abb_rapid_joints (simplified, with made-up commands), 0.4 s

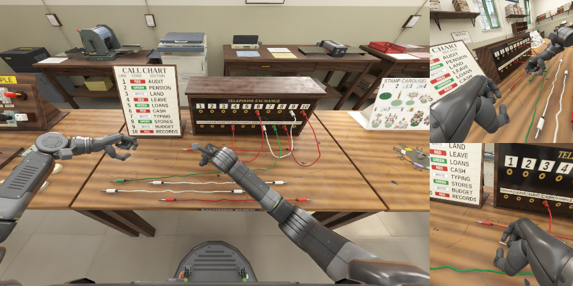R joints 31 9 -48 101 8 -71 73, 485 65 63, 8 50 -86, 99 -15 0, 7, tips 18 31 106, 18 63 108, 7 44 74, -10 40 66, -21 39 59. L joints 16 59 -6 89 113 -65 -37, 452 337 149, 1 -53 -85, -76 55 -35, 7, tips 18 -31 106, 18 -63 108, 6 -43 74, -10 -40 66, -22 -39 59. Torso joints 319. Base. Head 0 46. Camera 83 3 610, 68 0 -73, 0 -100 0
T_ROB_R: MoveAbsJ [30.9,8.6,-47.8,100.6,7.7,-71.5,72.7], v10, fine, tool0;
T_ROB_R: g_MoveTo 7.1;
T_ROB_R: Set_thumb [17.6,30.9,106.3];
T_ROB_R: Set_index [17.9,62.6,107.7];
T_ROB_R: Set_middle [6.6,43.6,73.9];
T_ROB_R: Set_ring [-9.7,40.4,66.3];
T_ROB_R: Set_little [-21.4,38.7,59.3];
T_ROB_L: MoveAbsJ [15.8,58.6,-6.2,89.5,112.5,-64.9,-37.3], v10, fine, tool0;
T_ROB_L: g_MoveTo 7.0;
T_ROB_L: Set_thumb [18.0,-31.3,106.1];
T_ROB_L: Set_index [17.7,-63.2,107.6];
T_ROB_L: Set_middle [6.5,-43.4,74.2];
T_ROB_L: Set_ring [-10.0,-39.8,65.9];
T_ROB_L: Set_little [-21.6,-38.6,59.4];
Set_torso [319.1];
Set_base [0.0,0.0,0.0];
Set_head [0.1,45.8];

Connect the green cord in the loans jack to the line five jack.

T_ROB_R: MoveAbsJ [27.4,19.7,-43.9,102.6,14.9,-63.7,69.0], v300, fine, tool0;
T_ROB_R: g_MoveTo 7.3;
T_ROB_R: Set_thumb [17.7,30.6,106.4];
T_ROB_R: Set_index [18.0,62.7,107.5];
T_ROB_R: Set_middle [6.6,43.6,74.1];
T_ROB_R: Set_ring [-9.7,40.4,66.4];
T_ROB_R: Set_little [-21.0,38.8,58.7];
T_ROB_L: MoveAbsJ [15.8,58.5,-6.2,89.3,112.6,-65.0,-37.5], v10, fine, tool0;
T_ROB_L: g_MoveTo 7.4;
T_ROB_L: Set_index [18.0,-63.6,107.9];
T_ROB_L: Set_middle [5.7,-43.6,73.6];
T_ROB_L: Set_ring [-10.1,-39.8,65.9];
T_ROB_L: Set_little [-21.0,-38.7,58.7];
Set_base [0.0,0.1,0.0];
